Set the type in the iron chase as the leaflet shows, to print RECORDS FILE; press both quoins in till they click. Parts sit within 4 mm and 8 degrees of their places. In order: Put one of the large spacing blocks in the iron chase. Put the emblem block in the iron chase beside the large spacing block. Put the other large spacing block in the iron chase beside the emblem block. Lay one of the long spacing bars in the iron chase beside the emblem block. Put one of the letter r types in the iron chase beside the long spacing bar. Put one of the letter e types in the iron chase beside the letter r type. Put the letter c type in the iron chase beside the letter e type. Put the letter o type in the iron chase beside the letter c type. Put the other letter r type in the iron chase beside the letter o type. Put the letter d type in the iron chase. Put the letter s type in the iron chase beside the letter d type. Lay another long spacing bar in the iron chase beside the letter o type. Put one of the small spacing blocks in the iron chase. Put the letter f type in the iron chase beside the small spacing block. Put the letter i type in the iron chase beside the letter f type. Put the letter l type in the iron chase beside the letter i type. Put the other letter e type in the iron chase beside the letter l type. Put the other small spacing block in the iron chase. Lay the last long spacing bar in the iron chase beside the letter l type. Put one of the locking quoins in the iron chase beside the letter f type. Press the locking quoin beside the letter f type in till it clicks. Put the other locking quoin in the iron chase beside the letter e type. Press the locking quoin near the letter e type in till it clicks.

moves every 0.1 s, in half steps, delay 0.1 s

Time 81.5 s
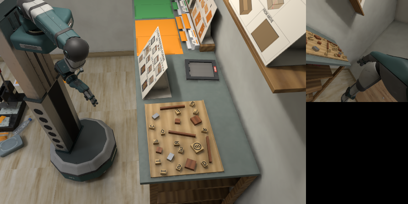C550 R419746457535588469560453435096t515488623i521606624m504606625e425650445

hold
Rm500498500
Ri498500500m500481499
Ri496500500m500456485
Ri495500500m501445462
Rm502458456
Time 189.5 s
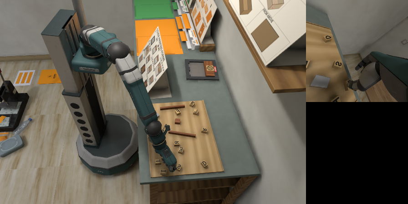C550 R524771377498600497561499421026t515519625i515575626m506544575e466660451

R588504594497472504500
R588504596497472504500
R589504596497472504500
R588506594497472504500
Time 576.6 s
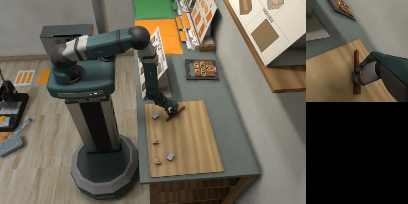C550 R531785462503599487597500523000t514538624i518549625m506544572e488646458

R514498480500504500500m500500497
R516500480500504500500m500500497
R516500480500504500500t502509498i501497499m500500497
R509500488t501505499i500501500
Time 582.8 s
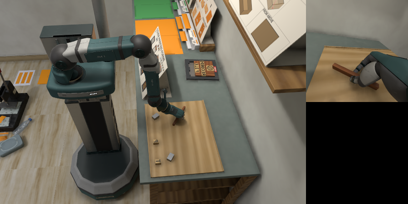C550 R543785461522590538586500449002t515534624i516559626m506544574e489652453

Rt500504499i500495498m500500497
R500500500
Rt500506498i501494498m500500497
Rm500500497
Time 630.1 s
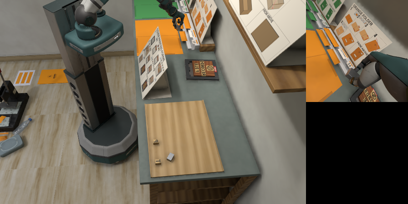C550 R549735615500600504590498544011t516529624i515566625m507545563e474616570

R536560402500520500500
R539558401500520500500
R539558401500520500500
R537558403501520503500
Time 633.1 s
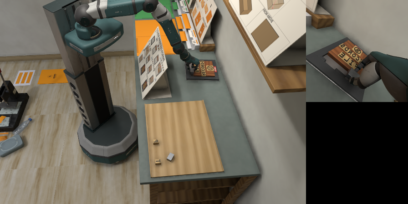C550 R572780556500600507600500499011t516529624i515565625m507545563e498652545

R502504494
R501502491498500499500
hold
hold
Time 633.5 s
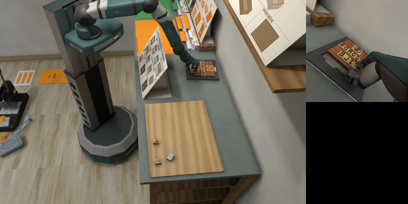C550 R572781555500600507600500499011t516529624i515565625m507545563e498653544

hold
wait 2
R500502500t500504499i501496499
Rt499500500i500499500
Rt500498500i500502500
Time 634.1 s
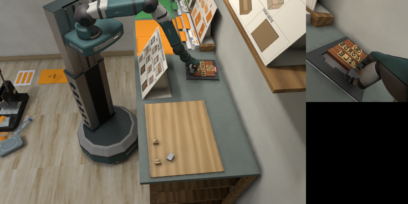C550 R572781555500600507600500499012t516528624i516565625m507545563e498653544

Rt500496500i500505500
hold
hold
hold
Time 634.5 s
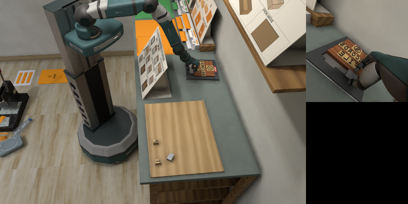C550 R572781555500600507600500499016t516524624i516566625m507545563e498653544

Ri499505501
hold
R501498498i499506501
Ri499506501
R503498499i499506501
R502496501501500503500i499507501
R502490501502502504500
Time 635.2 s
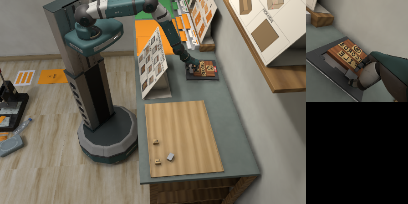C550 R572781555500600507600500499017t516524624i515568625m507545563e498653544

R501484503502504504500
R501484503502504504500i500505500
R499488502502504504500i501498500m500499505
Ri501496500m500498507
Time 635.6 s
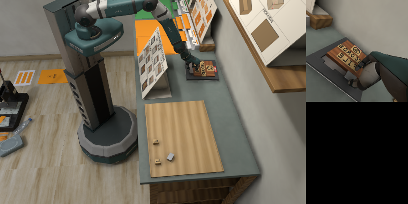C550 R572778555498600508600503497021t516524624i515574626m507545563e498651544

Rt499500500m500498507
Rm500500506
Rm500501504
Rm500500502
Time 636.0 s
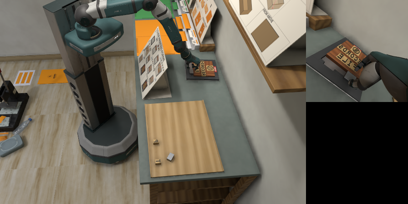C550 R572777555497600509600504496018t515523624i516570626m507542571e498650544

Rm500501502
Rt500505500i499494499
R500502500
R499504502i500494500
R497504501t500504500i500496500
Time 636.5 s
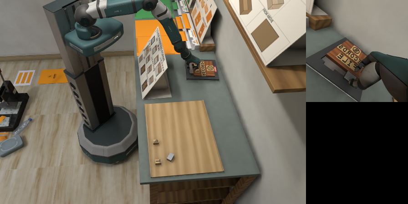C550 R572778555497600509600504496013t515527624i515566625m507544574e498650544

R498504499t500504500i501496500
R498504499t500504500i501495500
R500504500t500504500i501495500
R500504500t500504500i500495500
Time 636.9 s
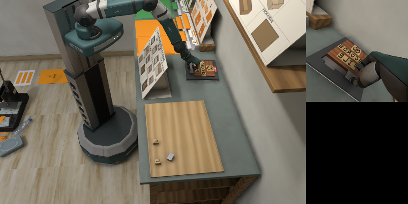C550 R572778556497600509600504496006t515531624i516561625m507544574e498651544

R500504500t500504500i500495500
R498504499t500504500i500495500
R498504499t500504500i501495500
R500508500t500504500i501495500
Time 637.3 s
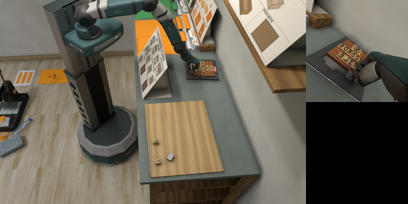C550 R572779556497600509600504496000t515536624i516555626m507544574e498652544

R500510500t500504500
R500510500t499505500
R499512502t500502499i500497499
R499516502t500507498i501493498m500500498
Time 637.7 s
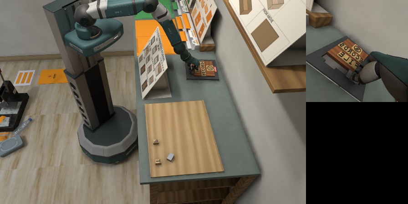C550 R572781555497600509600503496000t515539625i517551626m507544574e498653544

R498518499t501509497i501492497m500500497
Rt501512497i501491497m500500497
Rt501512496m500500497
Rm500500497
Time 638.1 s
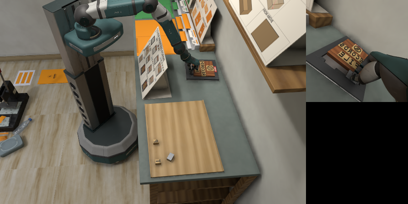C550 R572781556497600509600503496000t515539625i517549625m507544572e498653544

R500516500t501509497i501493497m500500497
Rt501510497i501492497m500500497
Ri501491497m500500497
R498506499t501508497i501494498m500500499
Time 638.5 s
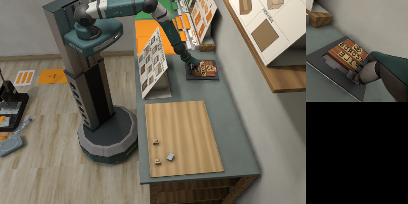C550 R572781556497600509600504496000t515539625i517550625m507544568e498653544

R498486499t501497499i500506500m500500503
R512460481497500498500t500484500i498519502m499500506
R532432449493500493500t500480500i498523501m499500506
R534440443493500493500i499519500m500500505
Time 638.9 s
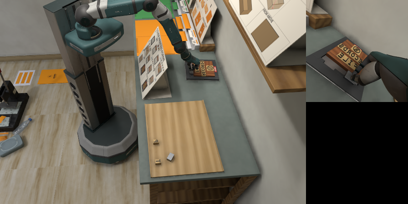C550 R573777554497600508600503496000t515536624i517555626m506544570e498650544

R520472468m500500502
Ri500504499
R498500499
hold
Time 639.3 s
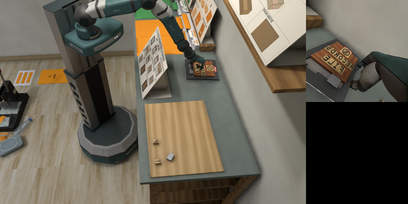C550 R578770547500600505600500496024t515520624i516574626m506544574e497646540

hold
hold
hold
R499500450497506501500t501502500
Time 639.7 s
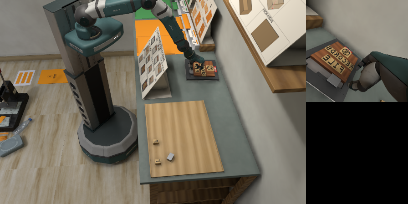C550 R578769547500600505600500496025t515519624i515574625m506544574e497646540

R496502398496512500500t501506500i500496500m500500499
R495502376496516500500t500501500i499500500m500499500
R496502375496516500500i500499500
R495500376494516501500i500501500m500500501
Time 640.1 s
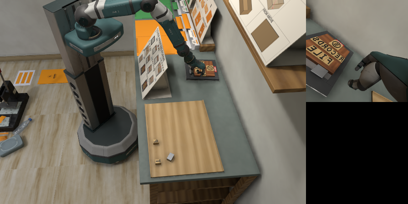C550 R577770530500600503599500489021t515522624i515573625m506544573e497645531

R493502375494514501500
R495502374494514501500
R495502374494514501500
R495500374494514501500
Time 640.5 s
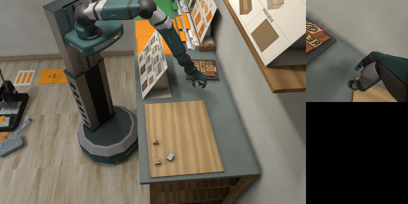C550 R576770503500600500598500478023t515520624i515574625m506543574e495647518

R489500375494514501500
R471502380494512501500
R454502386492510502500
R442504390491508504500
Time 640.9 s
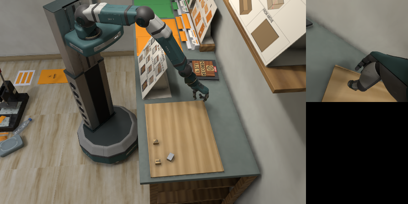C550 R573770477498600496595500468023t515520624i515574625m506543574e492651506

R439504391491508504500
R438504392491508504500
R438504392491508504500
R438502392491508504500
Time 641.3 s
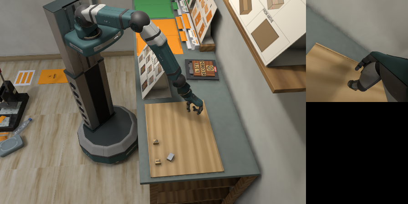C550 R561771454496599490593500462023t515520624i515574625m506543574e487650495

R439502391491508504500
R438504392491508504500
R438504392491508504500
R438504392491508504500
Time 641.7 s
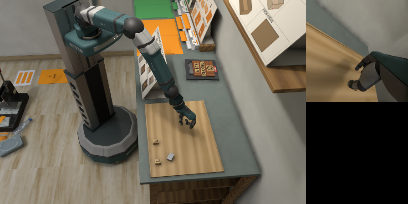C550 R548772431492598484590500457023t515520624i515574625m506543574e480652485

R439504391492508505500
R438504392491506506500
R438506395490506505500
R451518417493506503500
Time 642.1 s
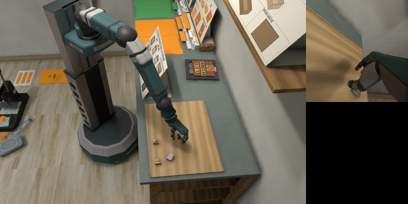C550 R535773408488597479588501452023t515520624i515574625m506543574e472658475

R467528444494504501500
R483522470
hold
R497498498500500500500
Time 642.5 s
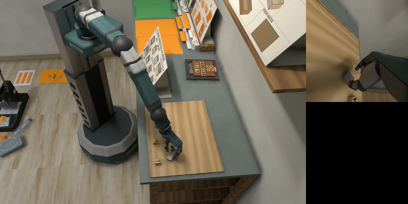C550 R528777395485596475586500449023t515520624i515574625m506543574e468667471

hold
hold
hold
hold
hold
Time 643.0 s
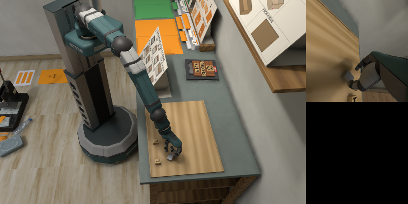C550 R527777395485596475586500449023t515520624i515574625m506543574e467667471

hold
R503502499
hold
hold
hold
